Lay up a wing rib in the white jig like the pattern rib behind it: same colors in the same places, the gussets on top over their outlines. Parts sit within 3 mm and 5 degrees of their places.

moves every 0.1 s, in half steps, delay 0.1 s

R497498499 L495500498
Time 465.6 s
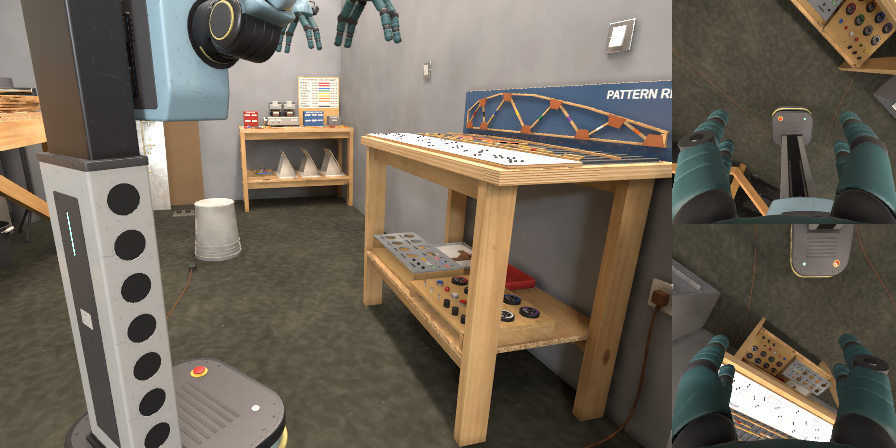C516 R517465499500600500421500561112t519434631i519566631m481566631r481434631e506421423 L472458590500600500579500439112t519566631i519434631m481434631r481566631e411432553

R497504499 L495504498e503508501
R497512499e502514504 L495514498e503518501
R497522499e499522503 L495522498e503526501
R496520500e499520503 L495522498e502526499
Le504516498
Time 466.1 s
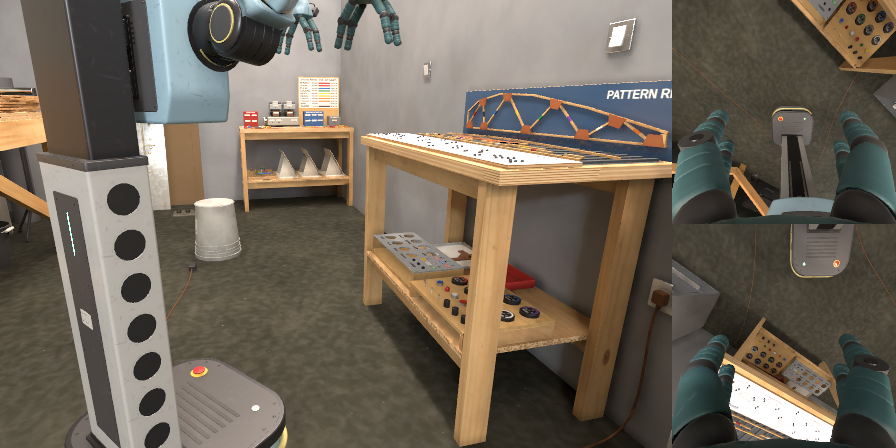C516 R517467498500600500421500561112t519434631i519566631m481566631r481434631e506423423 L472460590500600500579500439112t519566631i519434631m481434631r481566631e411434553

hold
L496500497
hold
hold
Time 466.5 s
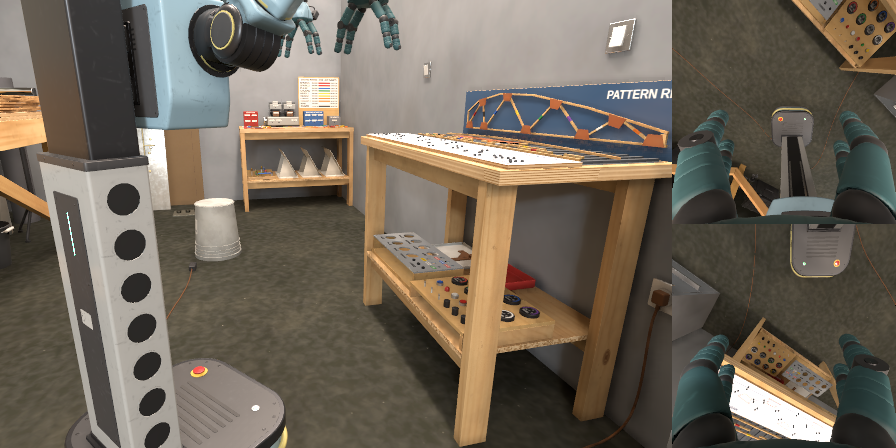C516 R517469499500600500421500561112t519434631i519566631m481566631r481434631e505425423 L472461590500600500579500439112t519566631i519434631m481434631r481566631e411436553

hold
R497498499
R503500494499500498500
R518502483499498494500
R541506467498494488500e498506479
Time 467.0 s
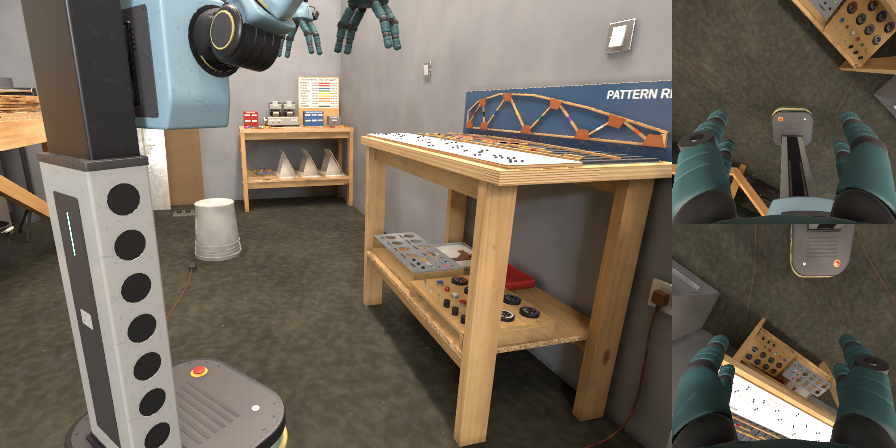C516 R517469498500600500421500561112t519434631i519566631m481566631r481434631e505425423 L472461590500600500579500439112t519566631i519434631m481434631r481566631e411436553

R566510445495490482500e495510464
R586516423492488477500e492518452
R603526400487482475500e493528440
R612536379481478474500e494538433
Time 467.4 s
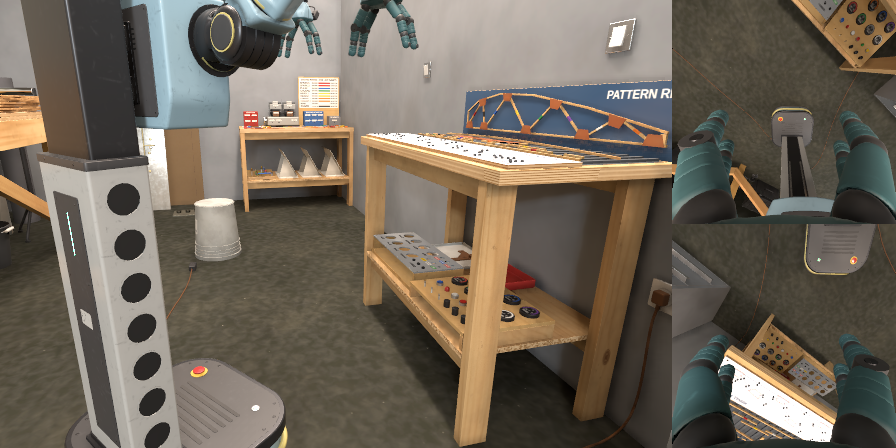C516 R527470491508600498419507558112t519434631i519566631m481566631r481434631e505427418 L472461590500600500579500439112t519566631i519434631m481434631r481566631e411436553

R614548365475470475500e494548429
R607562357467462477500e495558428
R596578358460452480500e498570433
R582592370454444486500e502578440
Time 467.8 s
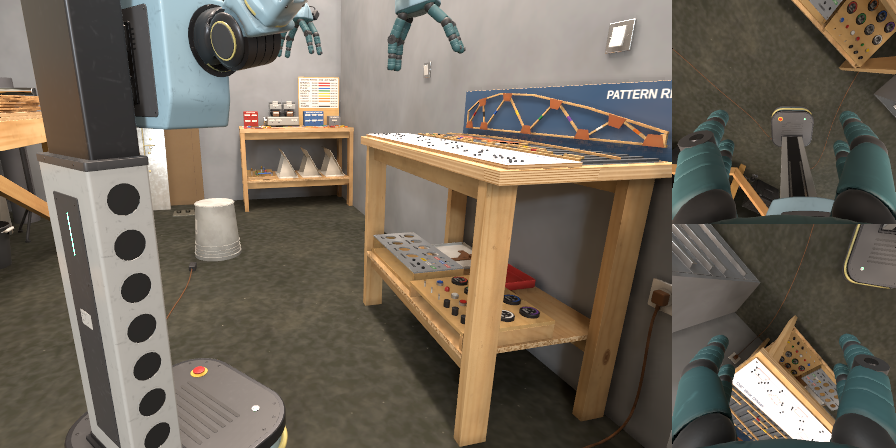C516 R546478470522597490413524543112t519434631i519566631m481566631r481434631e504435405 L472461590500600500579500439112t519566631i519434631m481434631r481566631e411435553

R569602391450434491500e510588451
R554606419445426495500e518594466
R542604451442418497500e525596480
R533594480439414496500e531596495
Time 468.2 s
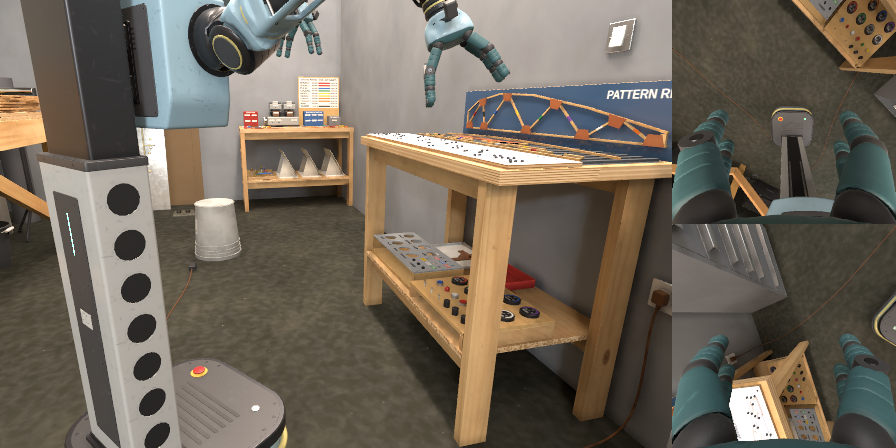C516 R560494450533591476406535502112t519434631i519566631m481566631r481434631e505449396 L472461590500600500579500439112t519566631i519434631m481434631r481566631e411435553

R525580509441410495500e533590507
R519564535441410495500e536580517
R512548552442414493500e536564526
R508532562444420489500e535548531
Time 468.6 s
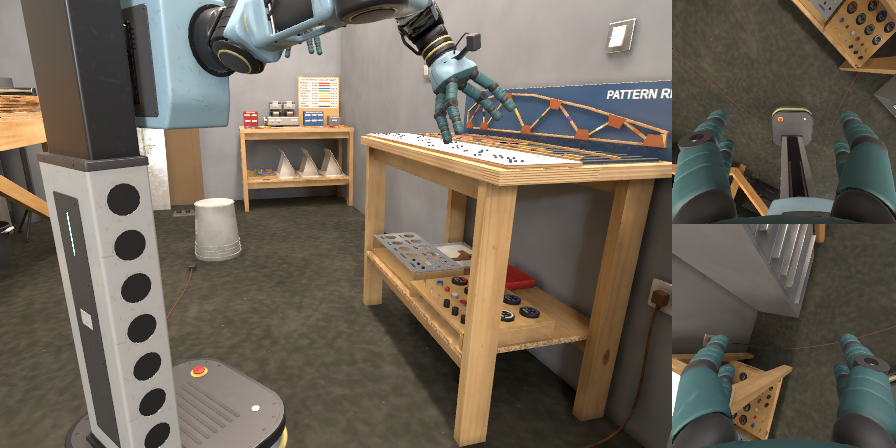C516 R566509448549581468420527447112t519434631i519566631m481566631r481434631e510464395 L472461590500600500579500439112t519566631i519434631m481434631r481566631e411435553

R504518563450430488500e530536531
R500506559457440487500e524528528 Le503504501
R497500549467452488500e519520524 L495500498
R497496538475464491500e514512518
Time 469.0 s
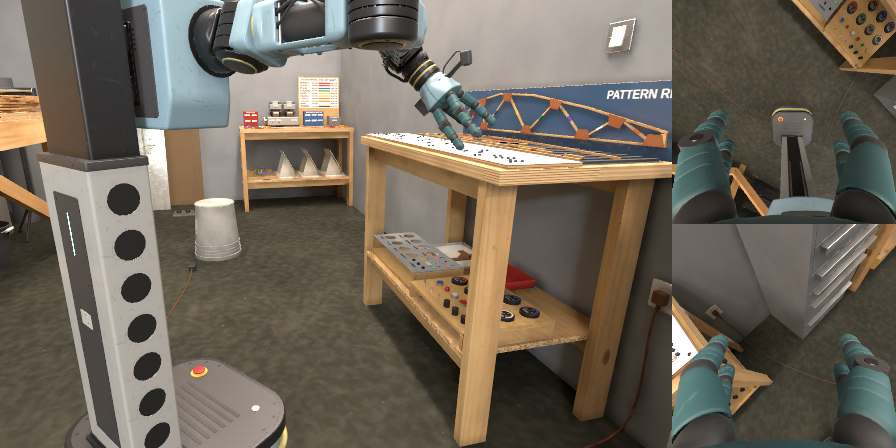C516 R568513459566568470451509413112t519434631i519566631m481566631r481434631e515471400 L472461590500600500579500439112t519566631i519434631m481434631r481566631e411436553

R497496524483476493500e509506513
R498496513e506504506
hold
hold
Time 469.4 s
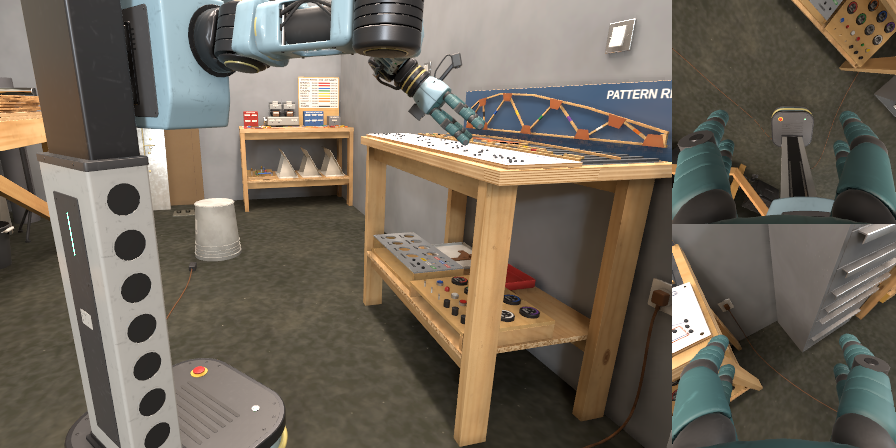C516 R568512464574562473466500406112t519434631i519566631m481566631r481434631e516472403 L472461590500600500579500439112t519566631i519434631m481434631r481566631e411436553

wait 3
R496498500
R495496498
hold
hold
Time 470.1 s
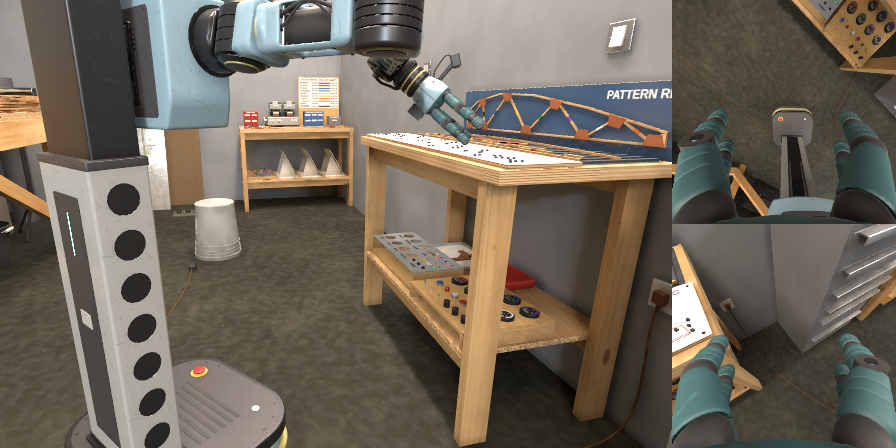C516 R568512464574562474467500406112t519434631i519566631m481566631r481434631e516472403 L472461590500600500579500439112t519566631i519434631m481434631r481566631e411436553

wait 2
L495506498497500499500
L496522497490500498500
L495546496481502499500
L494570492471502497500
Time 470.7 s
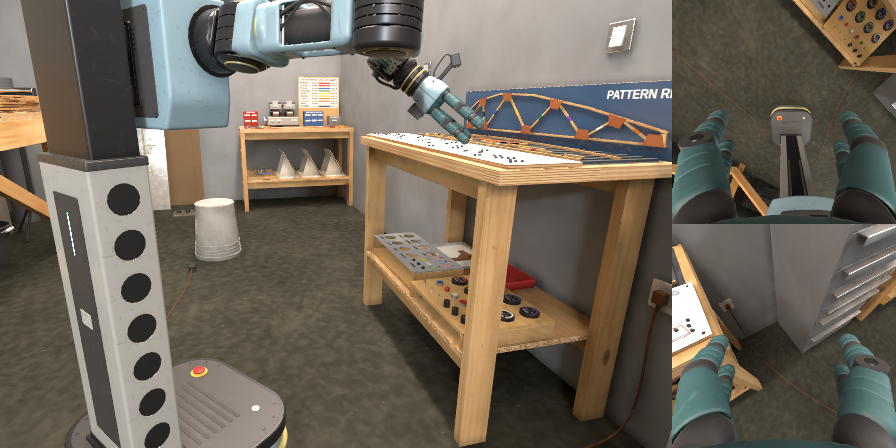C516 R568512464574562474467500406112t519434631i519566631m481566631r481434631e516472403 L472463590500600497579498439112t519566631i519434631m481434631r481566631e411436554

L492588486460504494500e461532562
L488594477455508488500e445544579
L479594477453512480500e425556590
L465586485458516472500e408566590
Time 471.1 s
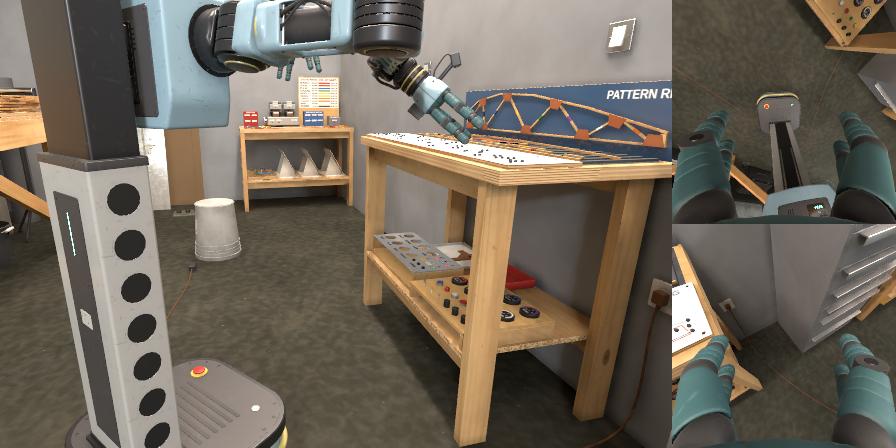C516 R568512464574562474467500406112t519434631i519566631m481566631r481434631e516472403 L471478587503597475577482438112t519566631i519434631m481434631r481566631e405440563

L449580502467518463500e388572587
L431576523478522455500e370578579
L412578543492526447500e351578564
L396580551506528443500e337582546
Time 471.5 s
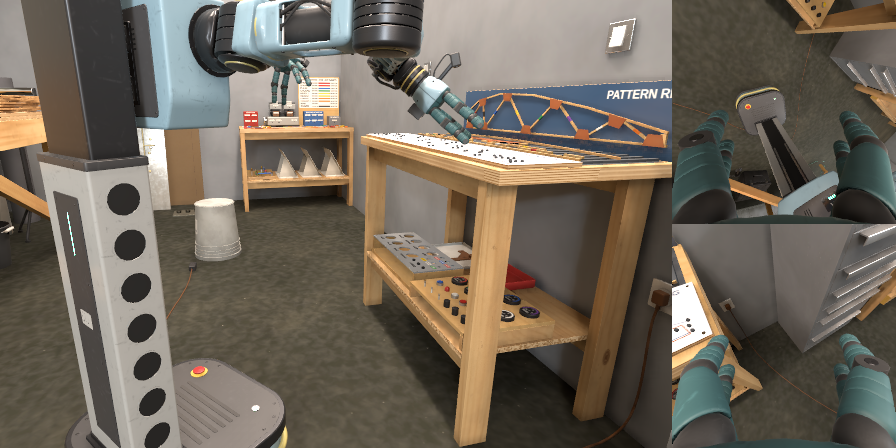C516 R568512464574562474467500406112t519434631i519566631m481566631r481434631e516472402 L464492587519589458563456436112t519566631i519434631m481434631r481566631e387451577

L386578550516526441500
L378570540528526442500
L376560527536524444500
L377550516543524450500
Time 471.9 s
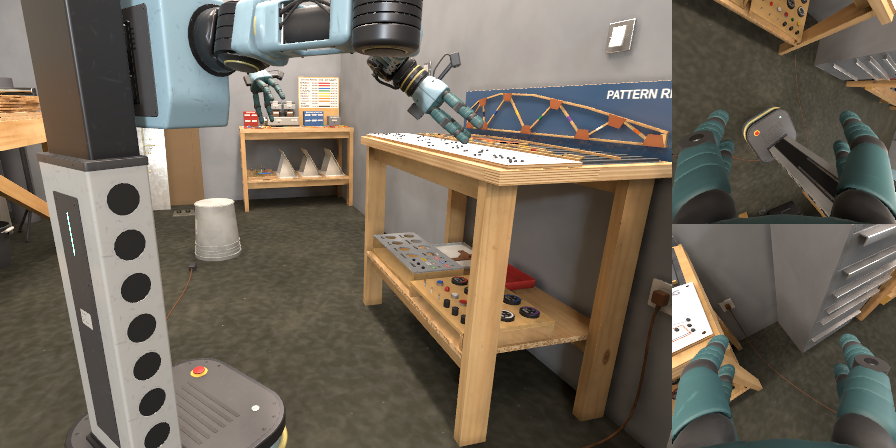C516 R567512464574562474467500406112t519434631i519566631m481566631r481434631e516472402 L446504595541583462535447423112t519566631i519434631m481434631r481566631e358464583

L380540505547522457500
L388530494551520464500
L398522487553518472500
L410514480550516478500
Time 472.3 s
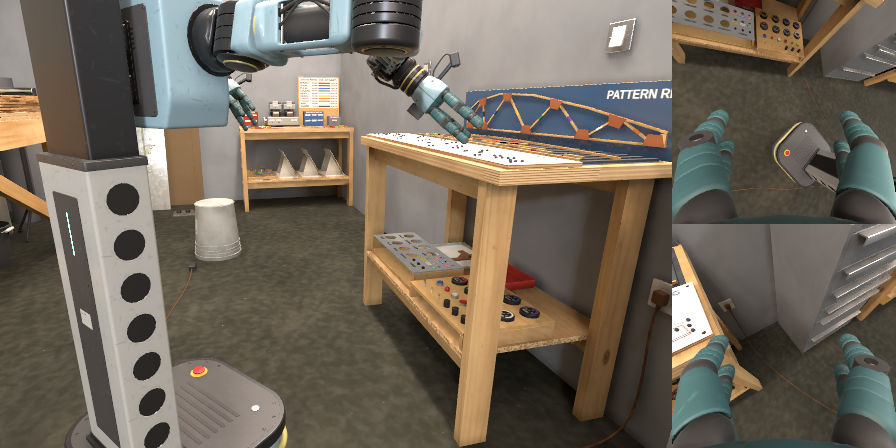C516 R567512464574562474467500406112t519434631i519566631m481566631r481434631e516472403 L427511597558578479513465407112t519566631i519434631m481434631r481566631e330471573

L424508477546516484500
L438504477539514488500
Re501502502 L452502478533512494500e451494438
L466500482525508496500e466490453
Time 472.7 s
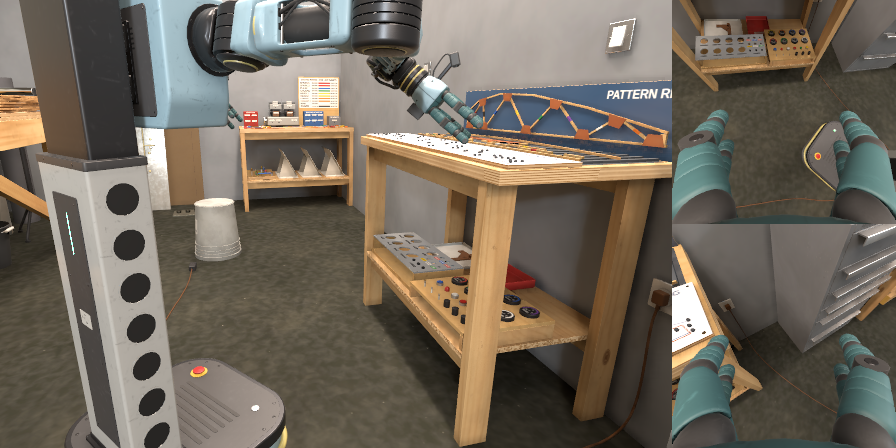C516 R567512464574562474467500406112t519434631i519566631m481566631r481434631e516472403 L415513594565576494502491400112t519566631i519434631m481434631r481566631e314473559

L479500486515506499500
hold
hold
hold
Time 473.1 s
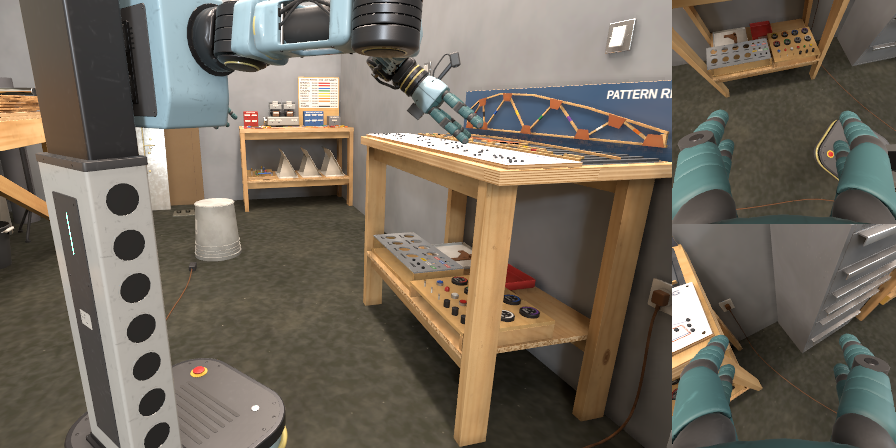C516 R567512464574562474467500406112t519434631i519566631m481566631r481434631e516472403 L411513592566576499499500400112t519566631i519434631m481434631r481566631e310471553

hold
hold
L496498497
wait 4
B502502499
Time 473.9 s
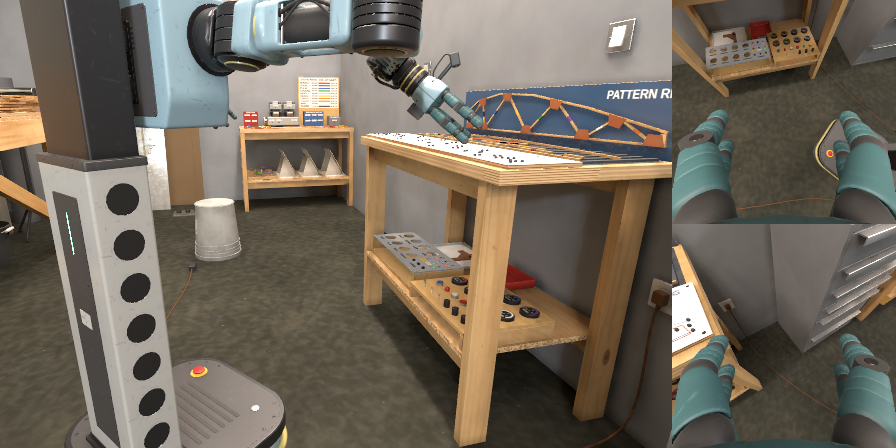C516 R567512464574562474467500406112t519434631i519566631m481566631r481434631e516472403 L411512592565576499499500400112t519566631i519434631m481434631r481566631e310471552

B507504496
B512507493
B517511491
B522514488
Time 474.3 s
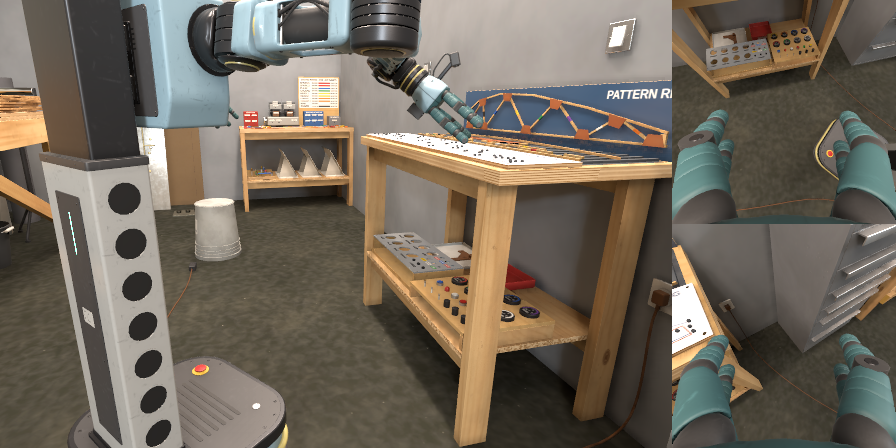C516 R568512465574562473466500406112t519434631i519566631m481566631r481434631e516472405 L413512594565576498498500400112t519566631i519434631m481434631r481566631e311471557

B526516485
B530519483
B535522481
B540524478
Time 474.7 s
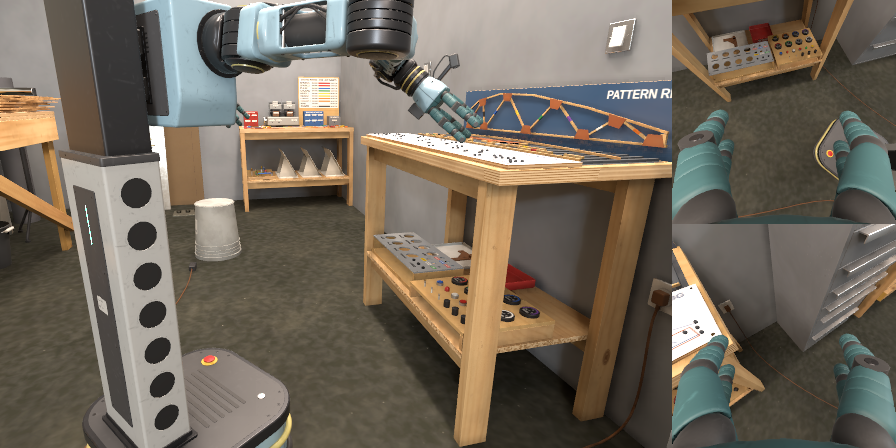C516 R569512471573562470462500408112t519434631i519566631m481566631r481434631e515472413 L419512607565576496494500400112t519566631i519434631m481434631r481566631e316471573

R499500503 B543527476
B547529474
B550531472
B553532470
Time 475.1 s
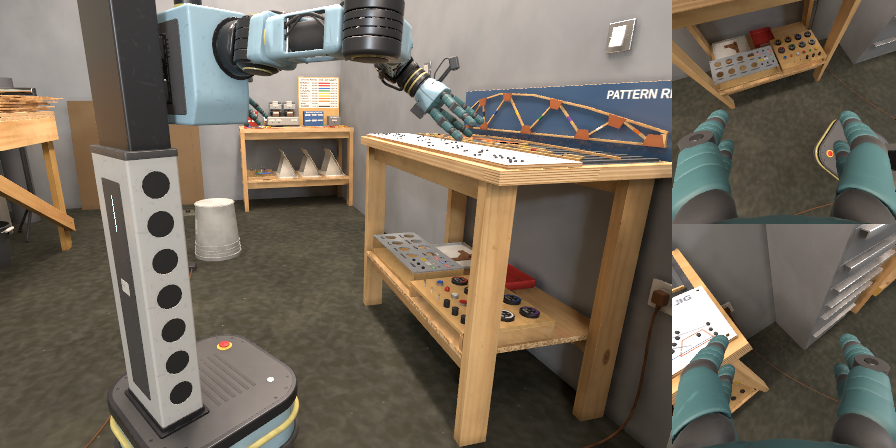C516 R571512481570562465456500410112t519434631i519566631m481566631r481434631e513472426 L432512627565576491487500401112t519566631i519434631m481434631r481566631e327471600

B556534469
B558535468
B560536467
B562537466
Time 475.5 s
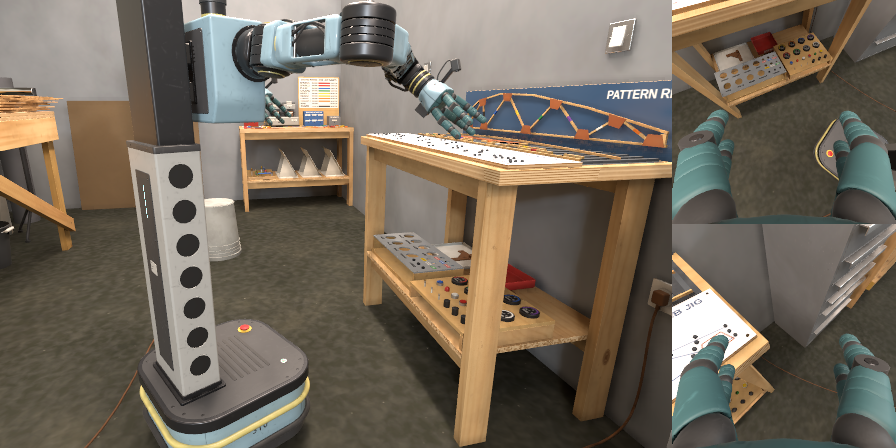C516 R576512493567562459447500415112t519434631i519566631m481566631r481434631e513472444 L450512651564576485478500403112t519566631i519434631m481434631r481566631e343471634

B563538465
B564538465
B564538465
B564539464
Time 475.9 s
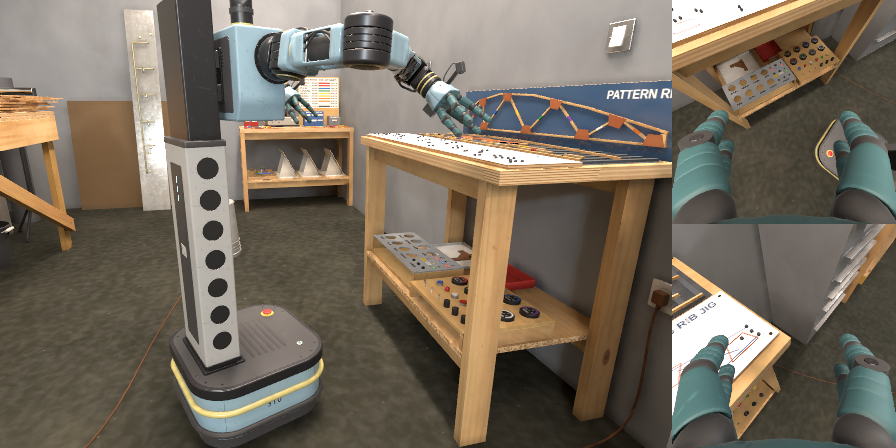C516 R583512508562562451438500422112t519434631i519566631m481566631r481434631e516472469 L477513679562576478466500406112t519566631i519434631m481434631r481566631e372471680

B564539464
B563538465
B562537466
L498498496 B560536467
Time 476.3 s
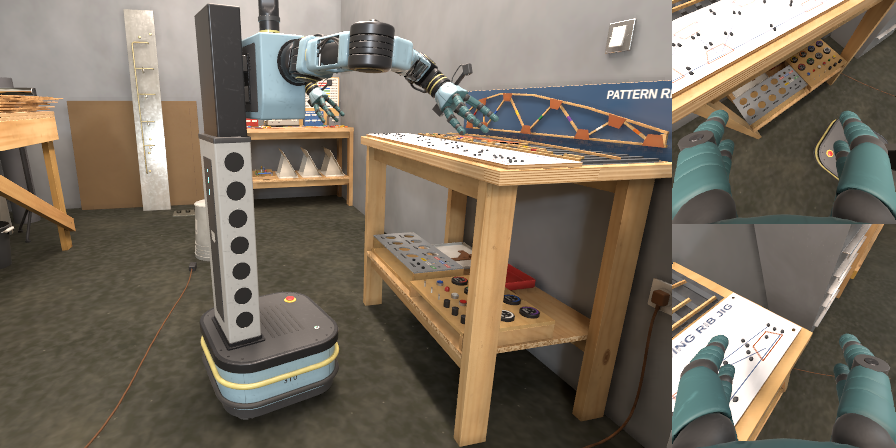C516 R590512519557562445431500428112t519434631i519566631m481566631r481434631e518472484 L500513700559576472458499409112t519566631i519434631m481434631r481566631e392471705

B558535468
B556534469
B553533470
B550531472
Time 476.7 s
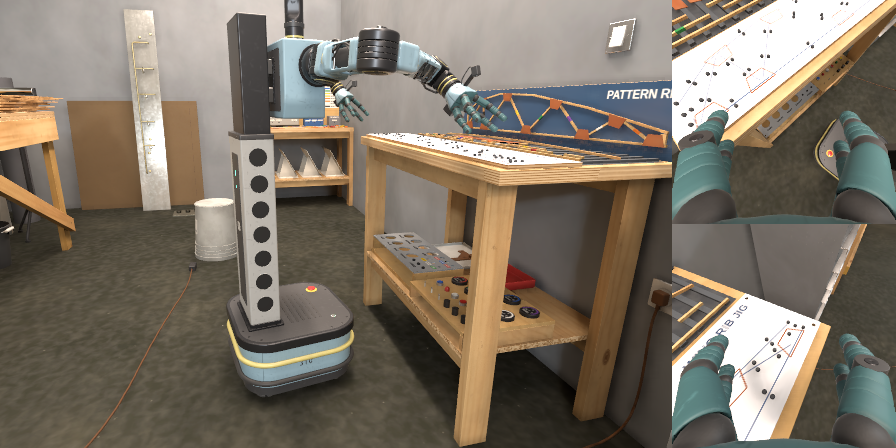C516 R598512529551562440424500435112t519434631i519566631m481566631r481434631e524472501 L527513718556576466449500414112t519566631i519434631m481434631r481566631e419471734

B547528474
B544526476
B540524478
B535522480
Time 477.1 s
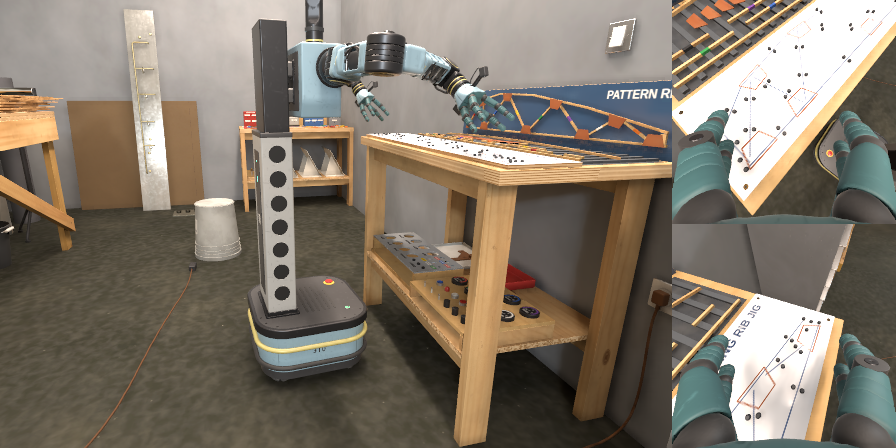C516 R606512537546562436419500441112t519434631i519566631m481566631r481434631e529472515 L549513731553576462442499418112t519566631i519434631m481434631r481566631e443471756

B530520483
B526517486
B522513488
B517510490
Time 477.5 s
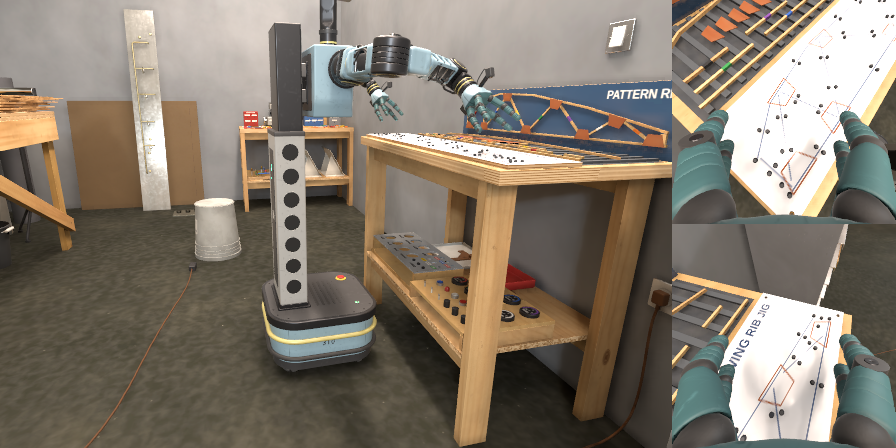C516 R611512543543562434416500445112t519434631i519566631m481566631r481434631e533472525 L565513739551576459438499421112t519566631i519434631m481434631r481566631e460471770

B512508493
B507505496
hold
hold
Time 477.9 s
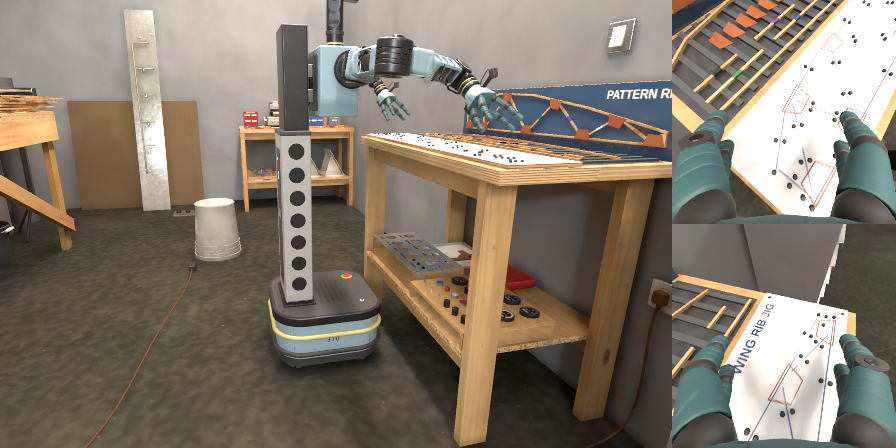C516 R614512544541562433415500447112t519434631i519566631m481566631r481434631e535472528 L572513742550576458436499423112t519566631i519434631m481434631r481566631e468471775

hold
hold
hold
hold
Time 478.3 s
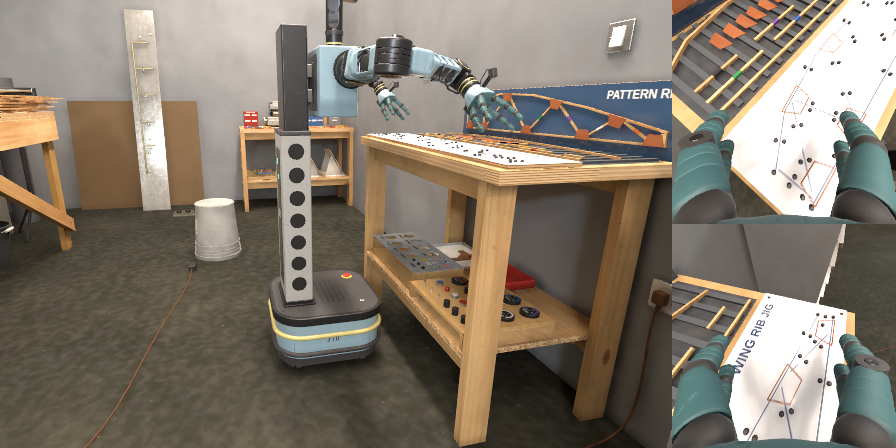C516 R613512544541562433415500447112t519434631i519566631m481566631r481434631e535472529 L572512742550576458436500423112t519566631i519434631m481434631r481566631e468471775

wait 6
R499500498
hold
hold
hold
R505500502t500506500i500494500m500494500r500506500 L505500502t500494500i500506500m500506500r500494500
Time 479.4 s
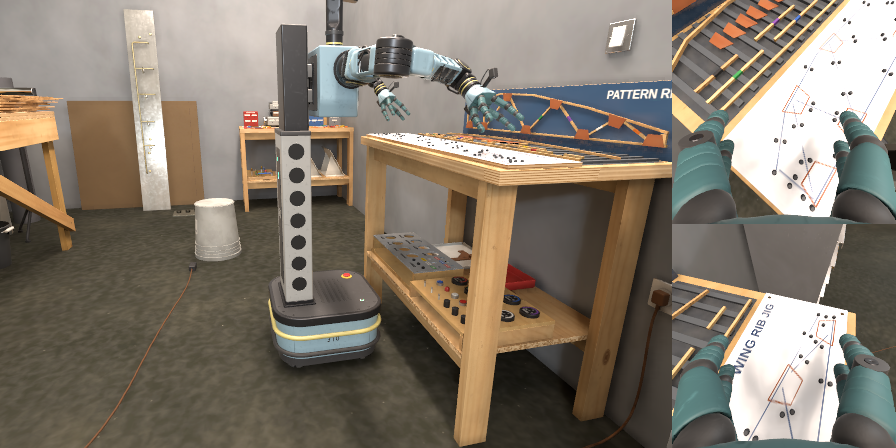C516 R614512544541562433415500447112t519434631i519566631m481566631r481434631e535472529 L572512742550576458436500423112t519566631i519434631m481434631r481566631e468471775

R516500505t500512500i500488500m500488500r500512500 L516500505t500488500i500512500m500512500r500488500
R537502510t500512500i500488500m500488500 L537502510t500488500i500512500m500512500r500488500
R555502514t500511500i500489500m500489500r500511500 L557504513t500489500i500511500m500511500r500489500
R573504518t500511500i500489500m500489500r500511500 L575506517t500489500i500511500m500511500r500489500
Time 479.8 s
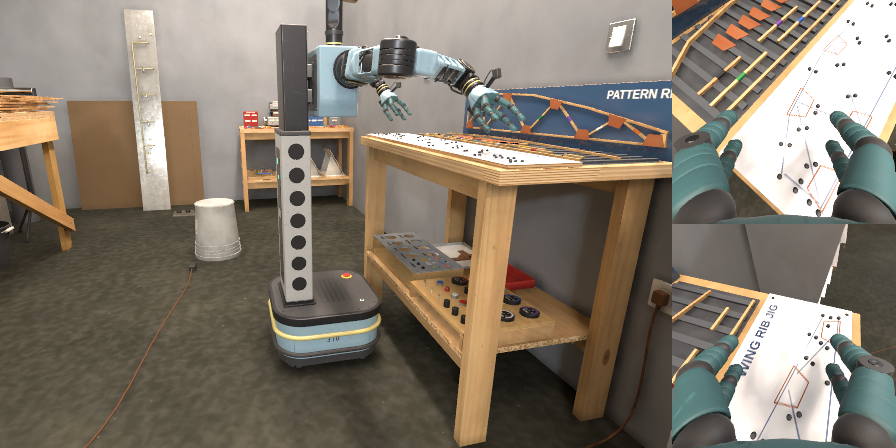C516 R617512545541562433415500447093t519446631i519555631m481555631r481445631e538473529 L575513743550576458436499423093t519554631i519445631m481445631r481555631e471472776

R586506522t500511500i500489500m500489500r500511500 L588506521t500489500i500511500m500511500r500489500
R594506523t500511500i500489500m500489500r500511500 L594504523t500489500i500511500m500511500r500489500
R595504524t500511500i500489500m500489500r500511500 L596504523t500489500i500511500m500511500r500489500
R595504524t500511500i500489500m500489500r500511500 L596504523t500489500i500511500m500511500r500489500
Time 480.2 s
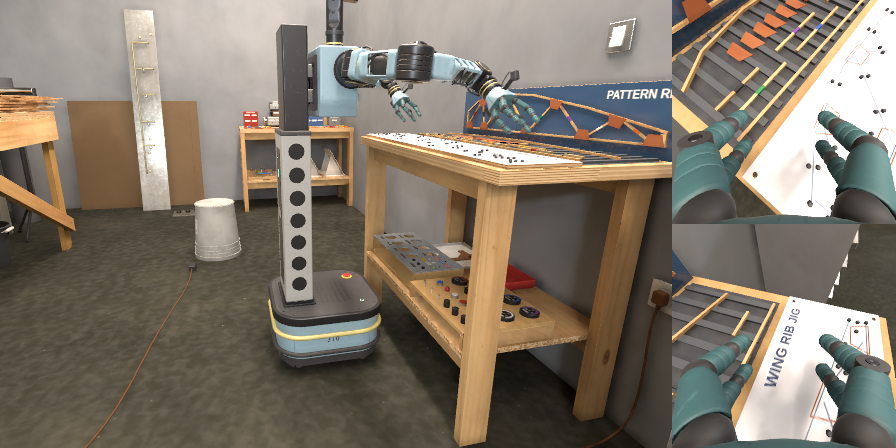C516 R632514548540562433415499448068t519459631i519543631m481543631r481457631e550475534 L590514746550576458436499423068t519541631i519457631m481457631r481543631e485473778

R595504524t500511500i500489500m500489500r500511500 L596506523t500489500i500511500m500511500r500489500
R596504523t500512500i500488500m500488500r500512500 L596506523t500488500i500512500m500512500r500488500
R596504523t500512500i500488500m500488500r500512500 L596506523t500488500i500512500m500512500r500488500e597502482
R597506525t500513500i500487500m500487500r500513500 L596506523t500487500i500513500m500513500r500487500
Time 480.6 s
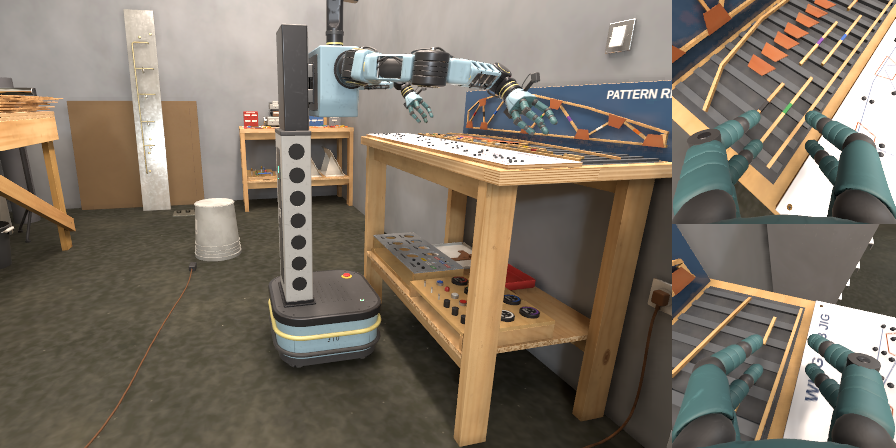C516 R648515552540562433415499448042t519473632i519531632m481531632r481469632e562478543 L607515750549576457436499423042t519528631i519469632m481469632r481531632e501475777

R596508526i500487499m500487499r500513499 L596506523t500489500i500513500m500513500r500487500
R595514524t500506499i500494499m500493499r500507499 L598512522t500494500i500508500m500508500r500492500
R595520524t500504500i500494500m500494500r500506500 L596520523t500496499i500506499m500506499r500494499
R586524522t500504499i500495499m500496499r500504499 L591528522t500496498i500505498m500505498r500495498
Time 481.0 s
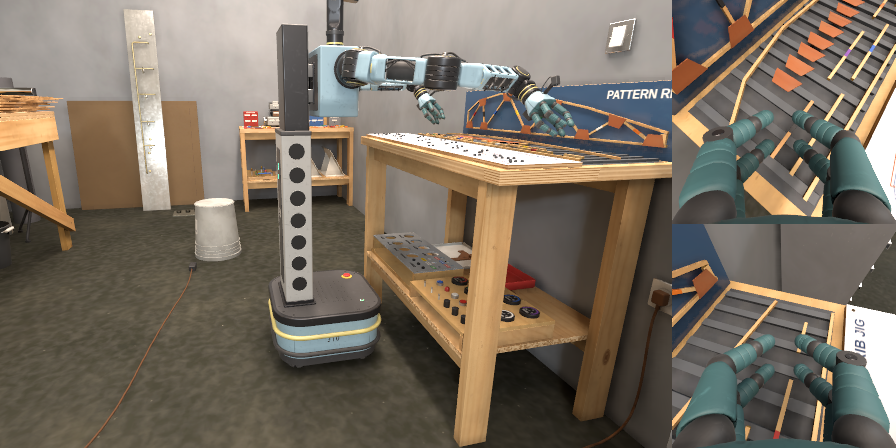C516 R665517556540562433415499448019t519484631i519519631m481518631r481481631e573479556 L623517754549576457436499423018t519516631i519482632m481482632r481518632e517475773

R577526520t500511496i500484494m500485494r500515494 L578530519t500492497i500511496m500511496r500489496
R559522516t500503499i500495499m500495499r500505499 L559526514t500498500i500504499m500504499r500496499
R540518511t500498501i500501501m500501501r500500501 L539518509t500496499i500509497m500509497r500492497
Rr500495503 L518510504t500504502i500496502m500496502r500504502
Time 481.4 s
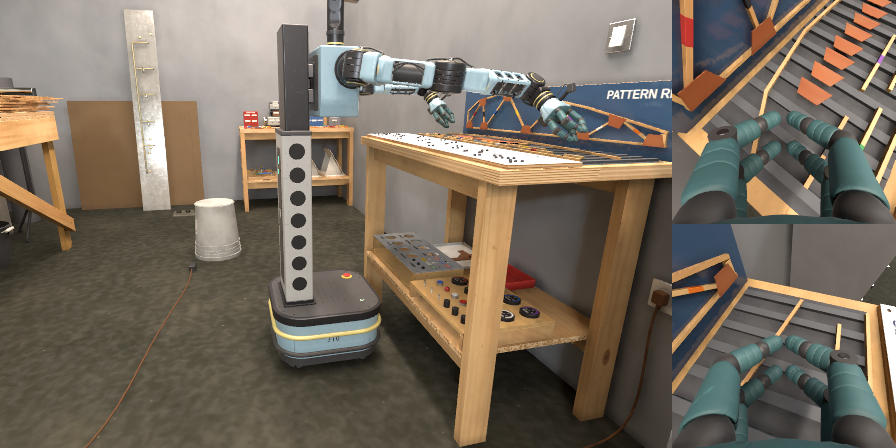C516 R677521559540562433415499448002t519491629i519509629m481509629r481490629e581481572 L636522757550576457436499423005t519511630i519489629m481489629r481511629e533478763

R505502502m500504502 L505504502t500504501i500496502m500496502r500504502
hold
R497498499t500499500 L497500499502500499500
hold
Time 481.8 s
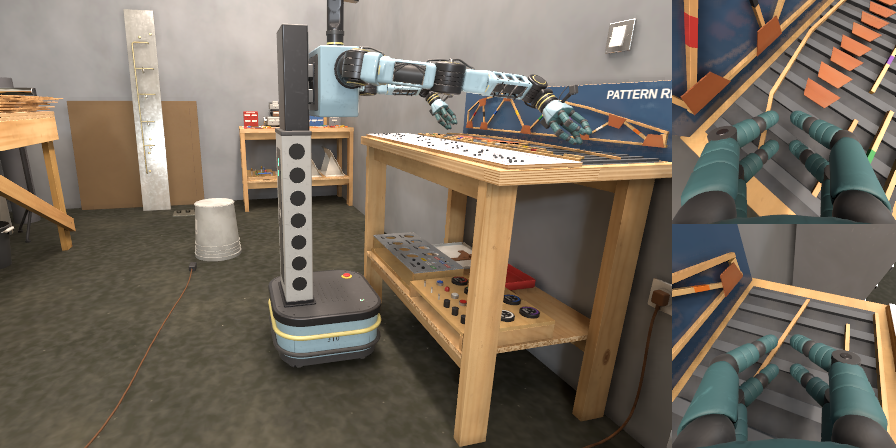C516 R679522560541562433415500447012t519486631i519514631m481514631r481486631e582481576 L638523758550576458436500423012t519514631i519486631m481486631r481514631e536478760

hold
L497498499 B503501500
B512502501
B520504502
B522504502
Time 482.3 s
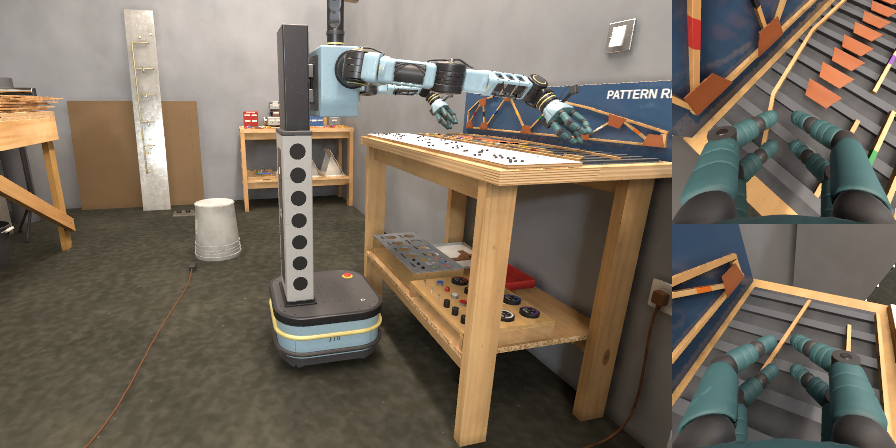C516 R680522560542562433415500447013t519485631i519514631m481515631r481486631e584481577 L639522759551576458436500423013t519515631i519486631m481486631r481514631e538478761

B515503501
hold
hold
hold
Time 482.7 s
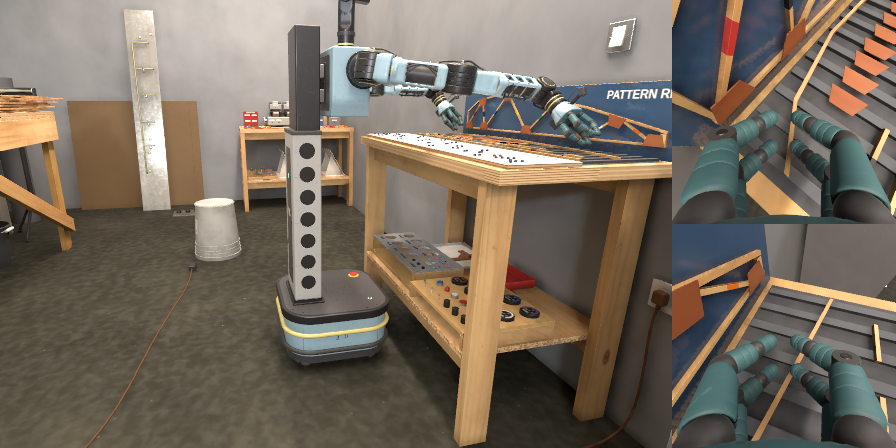C516 R689523565541562433415499447013t519485631i519514631m481515631r481486631e591481580 L647524763550576458436499423013t519515631i519486631m481486631r481514631e543478764

hold
hold
hold
hold
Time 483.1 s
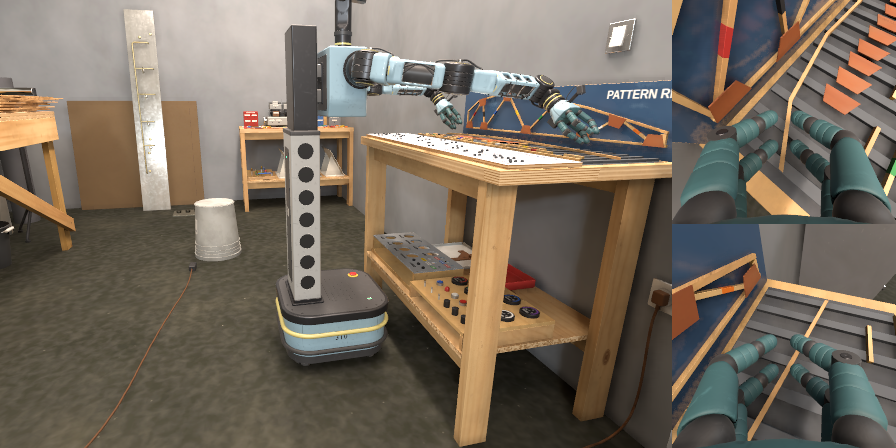C516 R687522564542562433415500447013t519485631i519514631m481515631r481486631e590481580 L645523762550576458437500423013t519515631i519486631m481486631r481514631e543478763

hold
hold
hold
hold
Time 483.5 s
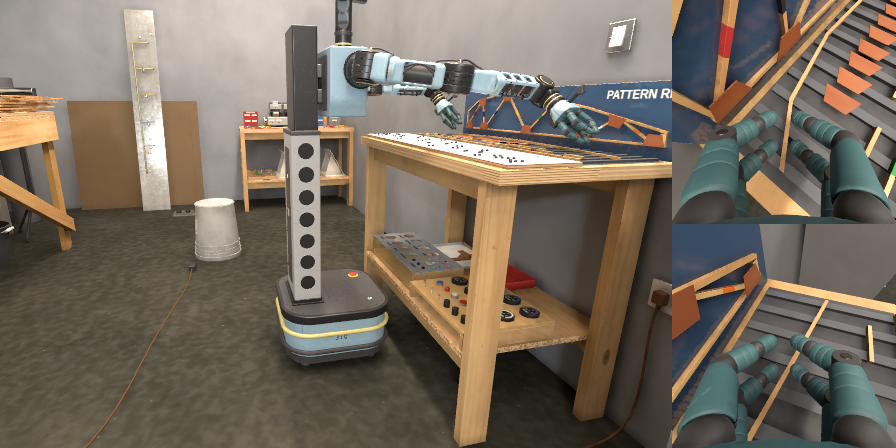C516 R687522564542562433415500447013t519485631i519514631m481515631r481486631e590481580 L645523762551576458437500423013t519515631i519486631m481486631r481514631e543478764

hold
hold
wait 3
R495498498
hold
